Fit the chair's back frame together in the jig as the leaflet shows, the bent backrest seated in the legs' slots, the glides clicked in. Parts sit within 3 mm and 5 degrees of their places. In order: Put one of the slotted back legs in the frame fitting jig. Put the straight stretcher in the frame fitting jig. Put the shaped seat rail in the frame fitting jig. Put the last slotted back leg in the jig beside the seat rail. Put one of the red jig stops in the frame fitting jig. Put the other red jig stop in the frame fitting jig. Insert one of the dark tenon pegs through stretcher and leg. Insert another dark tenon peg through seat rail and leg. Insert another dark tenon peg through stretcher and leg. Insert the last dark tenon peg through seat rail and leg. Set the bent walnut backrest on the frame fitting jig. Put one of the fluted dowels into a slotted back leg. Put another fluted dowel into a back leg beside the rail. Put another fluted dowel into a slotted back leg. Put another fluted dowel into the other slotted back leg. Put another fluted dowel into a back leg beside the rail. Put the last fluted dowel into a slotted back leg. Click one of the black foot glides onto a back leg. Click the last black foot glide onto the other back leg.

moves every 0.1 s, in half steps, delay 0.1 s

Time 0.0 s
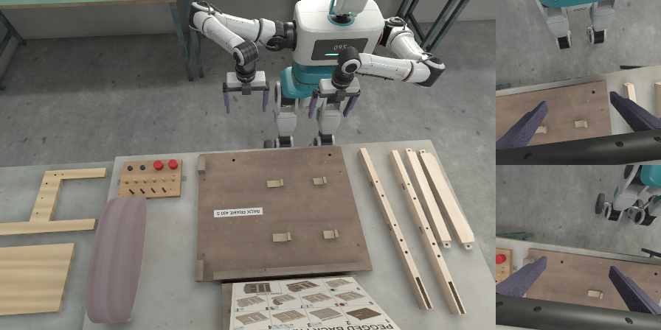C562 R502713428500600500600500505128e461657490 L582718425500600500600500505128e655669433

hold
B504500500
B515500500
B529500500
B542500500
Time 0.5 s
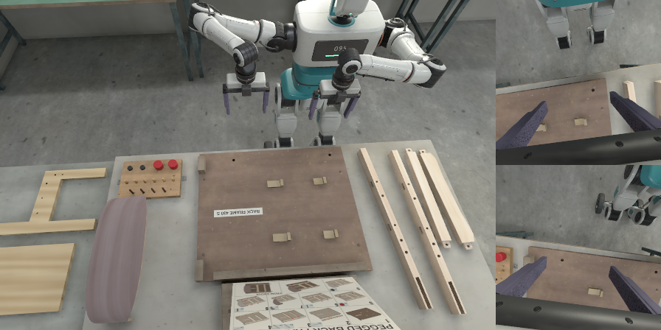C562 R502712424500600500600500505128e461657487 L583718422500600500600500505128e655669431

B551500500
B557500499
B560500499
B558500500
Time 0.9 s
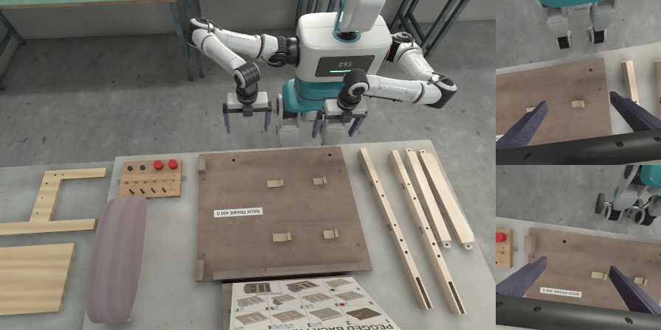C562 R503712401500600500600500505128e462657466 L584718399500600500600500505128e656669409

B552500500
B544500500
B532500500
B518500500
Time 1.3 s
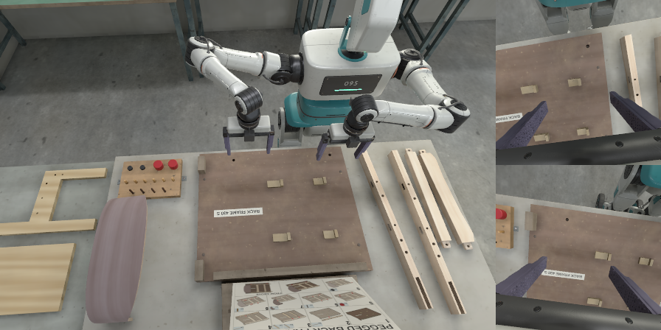C562 R505713377500600501600500505128e464657440 L585718375500600500600500505128e657669383

B505500502
B497500511
B493500525
R502500498 B490500539
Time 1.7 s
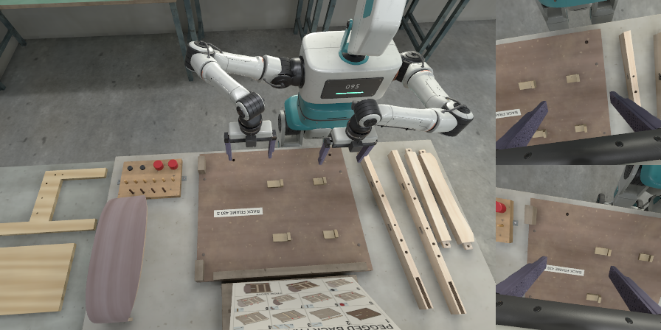C562 R507712375500600500600500507128e464657437 L587718375500600500600500507128e658669382

L502500498 B488499551
B486499561
L502500500 B484499568
R502500498 L502500500 B483499571
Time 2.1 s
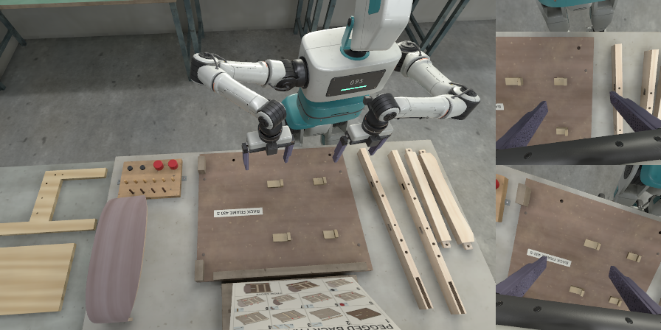C562 R525713366500600500597500526128e472656418 L604718381500600500597500526128e673669404

B483499571
B484499568
B486499562
B488499553
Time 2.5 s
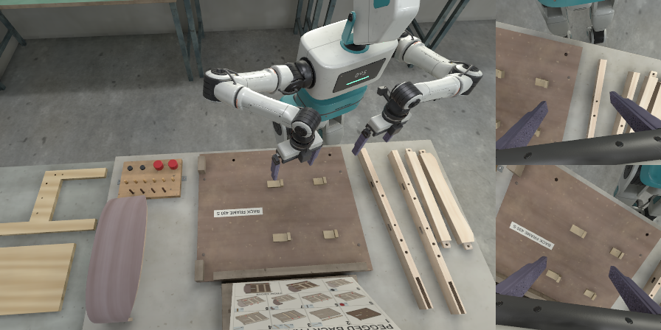C562 R544713362500600500590500544128e481656405 L619718391500600500590500543128e682669423

R498500500 B490499541
B493500528
L498500500 B497500514
R498500500 L498500498
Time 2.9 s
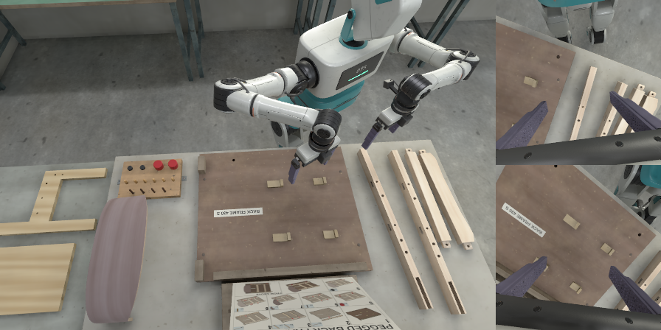C562 R556712361500600500585500553128e489656395 L627718398500600500585500553128e686669440

hold
L498500500
hold
hold
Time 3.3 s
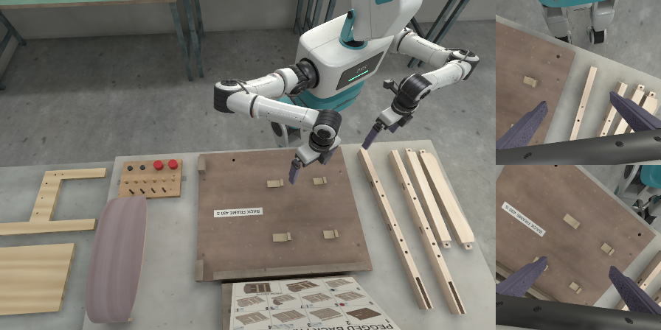C562 R555712360500600500585500553128e489657394 L626718398500600500585500553128e686669440

hold
R519494496505504493500
R539488493510510483500
R546488490513516476500
R543490492516522470500
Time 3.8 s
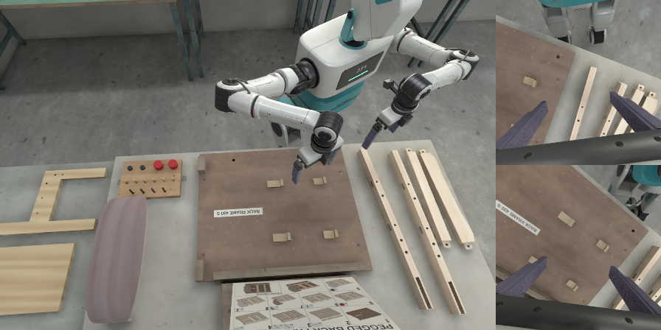C562 R560711360506600504586493550128e491655393 L626718398500600500585500553128e686669440

R533498492519524466500
R521504491518524468500
R511504493511516479500
Re495498507
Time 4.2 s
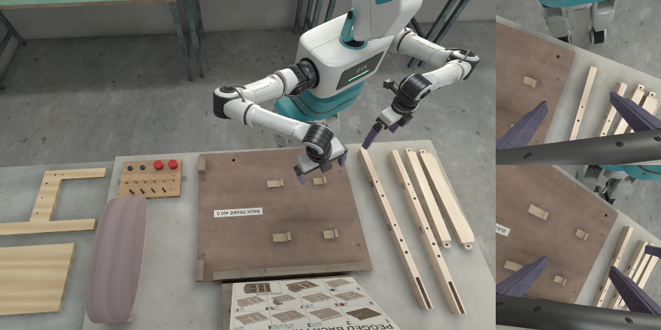C562 R567710358530594514589467532128e488663393 L626718398500600500585500553128e686669440

hold
R502502498505506493460e493502507
R503512494515516480460
R505520491522524471460
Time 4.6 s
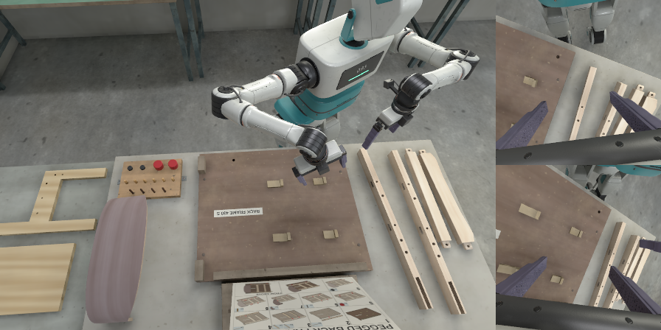C562 R568711357536592515588461527128e486663394 L627718398500600500585500553128e686669440

R508526489525526467460
R512532487524524469460
R516540488526522469460e502630502
R529550492530522470500e509618507
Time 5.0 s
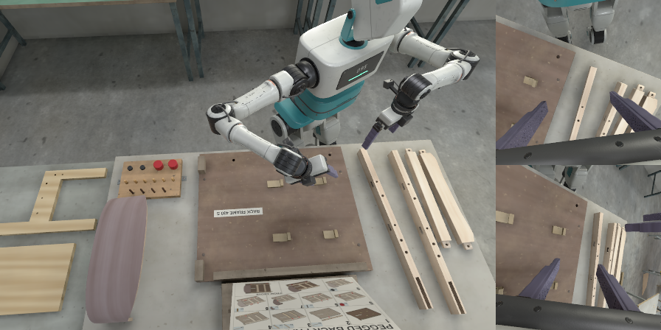C562 R570716355560577521579438503065e482686395 L626718398500600500585500553128e686669440

R545564492532520472500e511586510
R563574494529516478500e518560498
R581574497524510483500e532560486
R593572500519506490500e550568476
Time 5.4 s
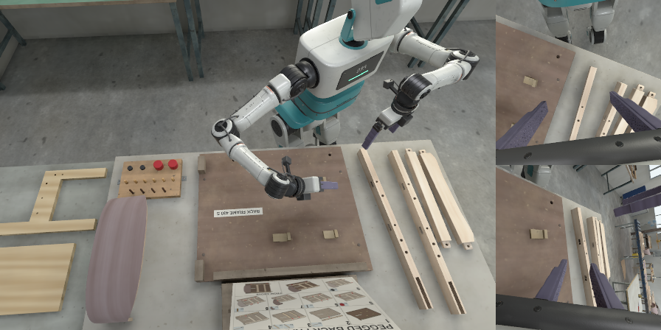C562 R579730353578557527563426476047e485707395 L626718398500600500585500553128e686669440

R599570501512504498500
R602566503507502507500
R604562504502500514500e576538458
R605558502497498524500
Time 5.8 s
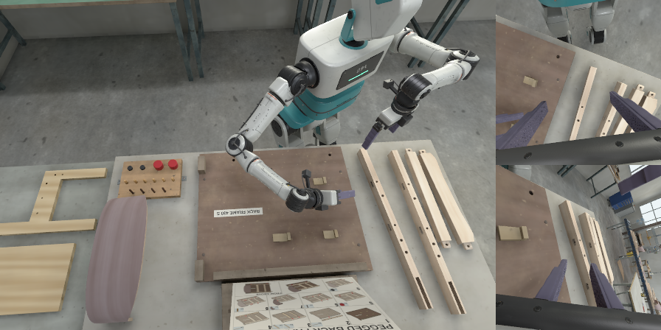C562 R600745354580552531560428466047e498721389 L626718398500600500585500553128e686668440

R601558495492498533500
R592552488487500539500
R575542480482500542500
R558530471480498544500
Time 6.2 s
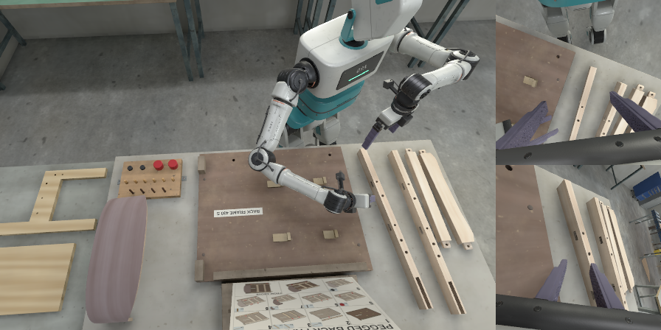C562 R625759353562572529578444471047e526724375 L627718398500600500585500553128e686669440

R543518465478498544500
R533508462476496543500
R528500459474492541500
R527494463475486539500
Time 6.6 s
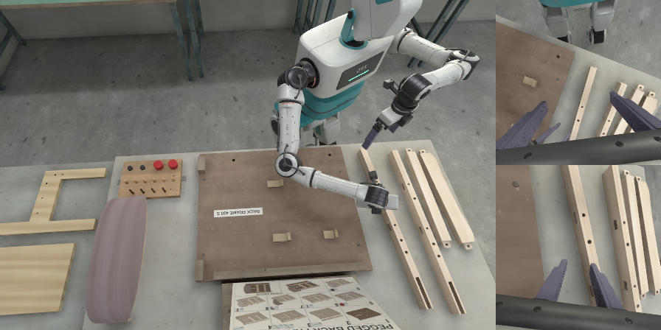C562 R633762346538591519592466480047e544717369 L626718398500600500585500553128e686669440

R528490471475480535500
R532490484478474529500
R536494501483470524500
R535498511487472519500
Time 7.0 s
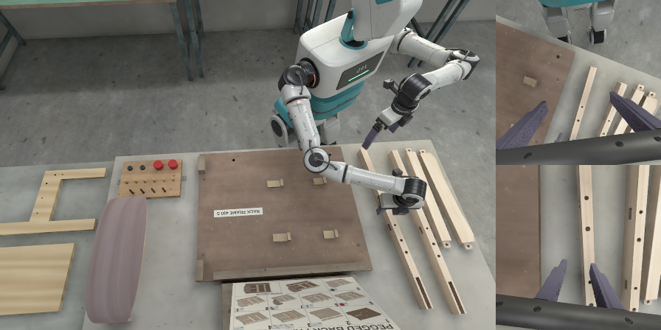C562 R640761340510599506599490498047e566706368 L627718398500600500585500553128e686669440

R527500512492478511500
R515500506495486505500
R506502503
hold
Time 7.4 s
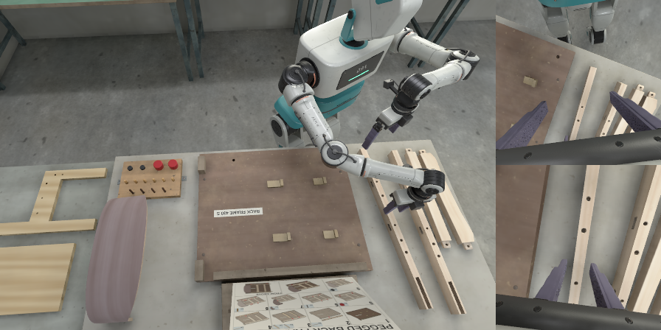C562 R645761342500600500599500515047e577702371 L627718398500600500585500553128e686669440

hold
hold
R500516500
R500530500
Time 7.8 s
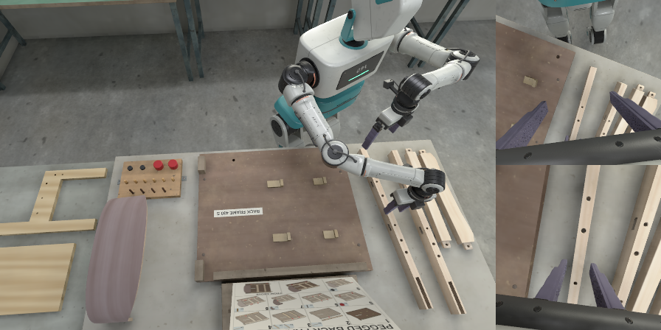C562 R646762342500600500599500516047e577702371 L626718398500600500585500553128e686669440

R500538502500500498500
R502536502
R500528500
R500520500
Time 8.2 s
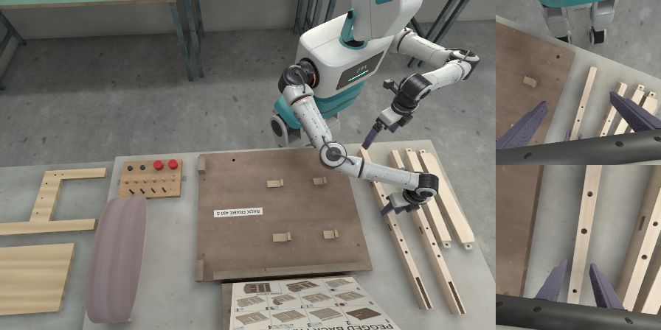C562 R646769342500600500599500516047e576705372 L626718398500600500585500553128e686669440

R500512500
hold
hold
R500498500500502500460
R500498500500502500460
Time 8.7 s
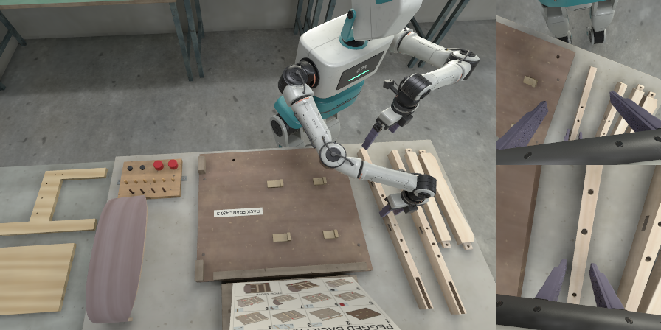C562 R646771343501600500599499515047e576706372 L626718398500600500585500553128e686669440

R500500500500500500460
hold
R500500498500500500466
hold
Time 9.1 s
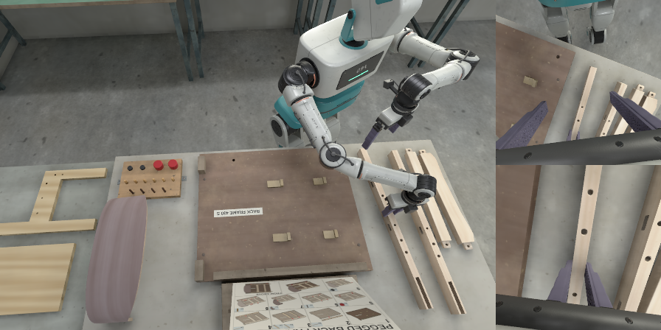C562 R646771343500600500599500515025e576706372 L626718398500600500585500553128e686669440

hold
R500500500
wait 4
R500478500
R500454498500502498500
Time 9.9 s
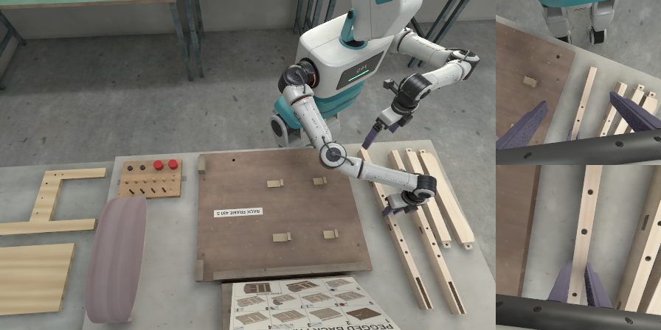C562 R646771343500600500599500515025e577706372 L626718398500600500585500553128e686669440

R505426493497510490500
R505408491496520485500e472480484
R509400493494526483500
R516404504496530483500
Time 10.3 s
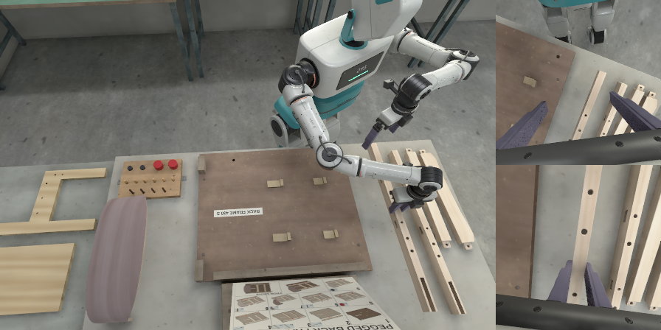C562 R647752341510599496600490501025e572701369 L626718398500600500585500553128e686669440

R516412516498532486500
R511424522499534490500
R503438521499534492500
R496452518501534496500
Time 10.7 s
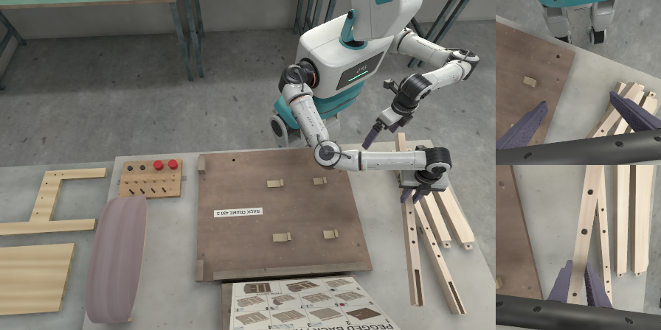C562 R649735345517598491595482475025e570696368 L627718398500600500585500553128e686669440

R482464512503534496500e481472489
R473472507504536497500e468464486
R460482497504536499500e455470486
R453490492504534499500e453482488
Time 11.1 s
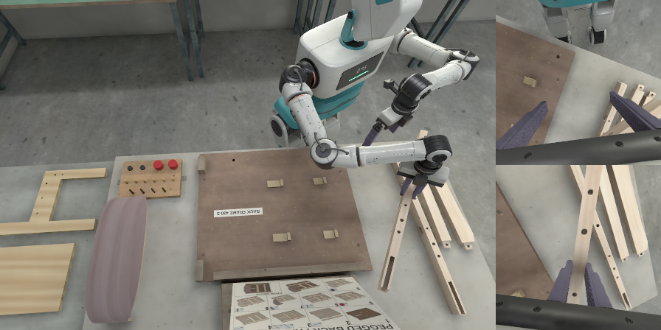C562 R644729346516598489584481449025e564690365 L626718398500600500585500553128e686669440

R444496484506534499500e449496489
R438500480506536499500e447502491
R429504472506536499500e435494491
R424506466506534499500e432488493
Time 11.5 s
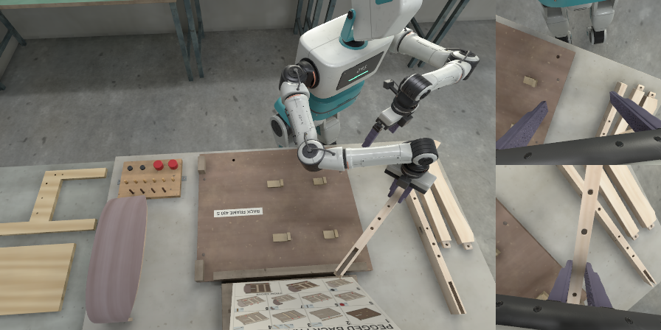C562 R632730343514598489568482429025e555690363 L627718398500600500585500553128e686669440

R415512458506534501500
R411516456506534501500
R407518453506534501500
R408518451506532501500
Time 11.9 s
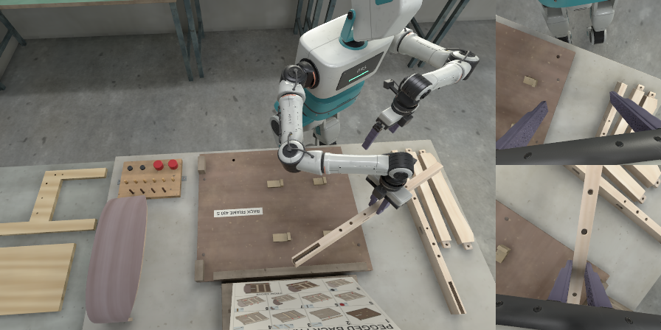C562 R613733333512599491547486413025e540690363 L627718398500600500585500553128e686669440

R408520447506528501500
R410522448506526501500
R410524448506526503500
R410524448506524503500
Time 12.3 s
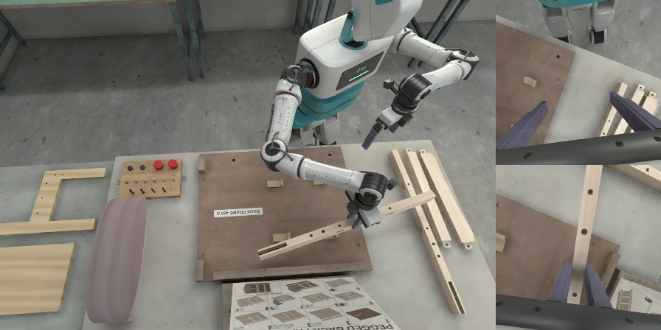C562 R593738322510599493527491404025e526692365 L626718398500600500585500553128e686669440

R410526448506520503500
R410526446503518504500
R412528446503516506500
R414530448505514507500
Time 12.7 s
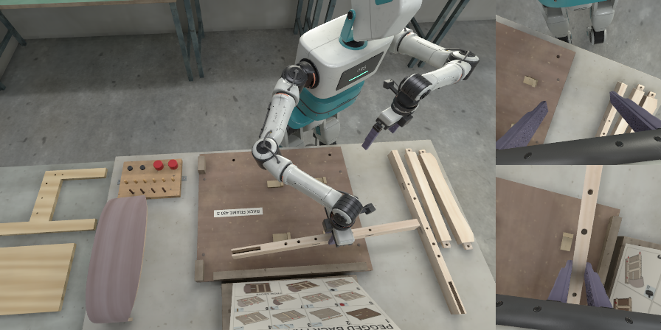C562 R573745310507600496512495401025e519693367 L626718398500600500585500553128e686669440

R416532451505510509500
R423532454503506508500
R442524464501502508500
R463516477
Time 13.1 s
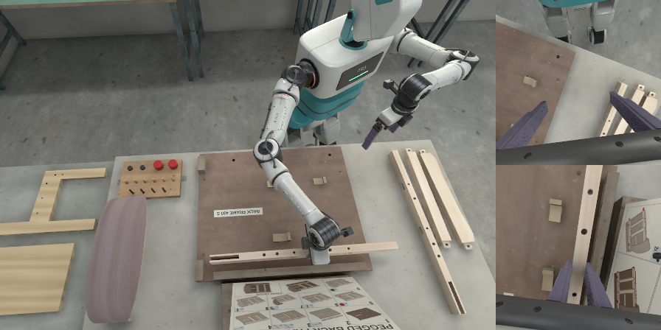C562 R556753300502600500506500400025e520694367 L626718398500600500585500553128e686669440

R483506490499500504500
hold
hold
hold
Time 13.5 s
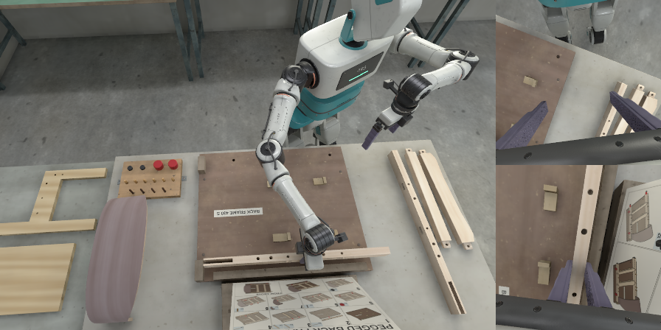C562 R552754298500600500506500400025e522694366 L626718398500600500585500553128e686669440

hold
R500510498
R499526494
R499534494
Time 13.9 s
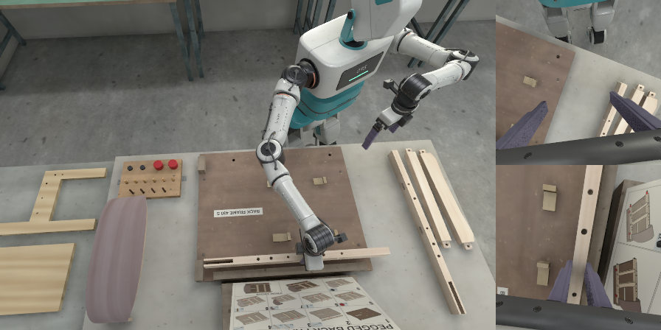C562 R552756297500600500506500400025e522694366 L626718398500600500585500553128e686669440

R499532494
R495528491
R491522489498500502500
R491512491
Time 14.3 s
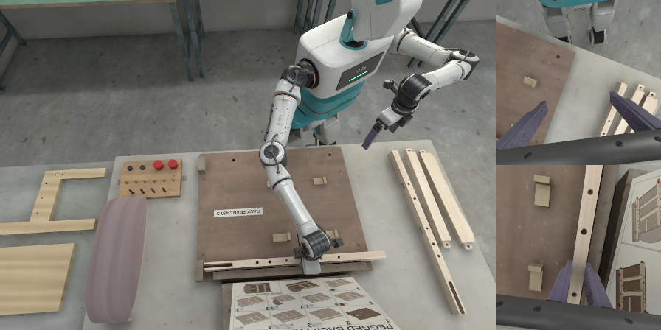C562 R551764295500600500506500400025e525697366 L626718398500600500585500553128e686669440

R493502493
R495498495
hold
hold
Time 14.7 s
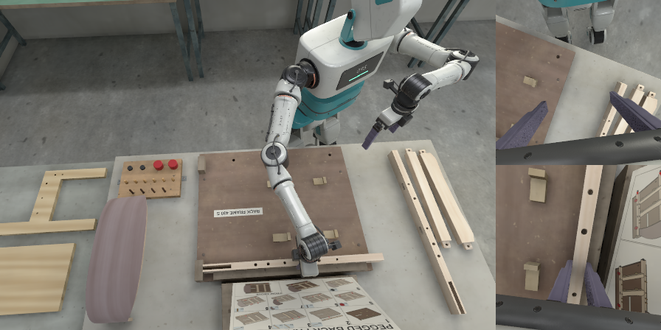C562 R550765294500600500506500400025e526697366 L626718398500600500585500553128e686669440

hold
R500498500500500500518
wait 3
R500498500
R500478500
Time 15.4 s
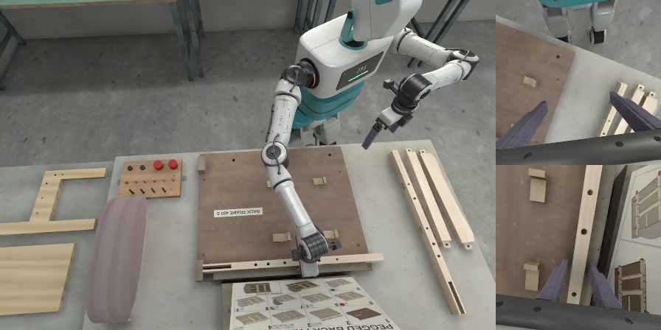C562 R550765294500600500506500400043e526697365 L626718398500600500585500553128e686669440

R500452502
R501424504500504500500
R503404504498508498500
R510390513495518493500
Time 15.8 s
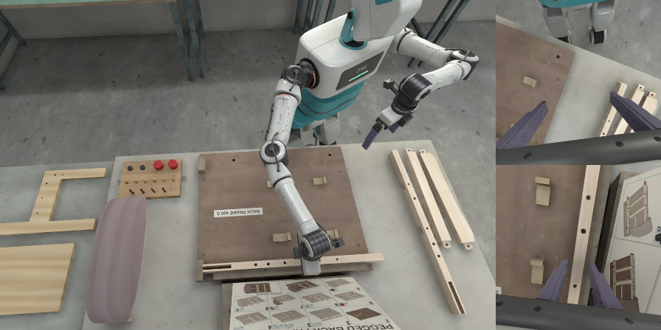C562 R550755294500600500505500400043e525693365 L626718398500600500585500553128e686669440

R515388522493528489500
R517404526492536487500
R520424529492542487500
R520442531492544485500
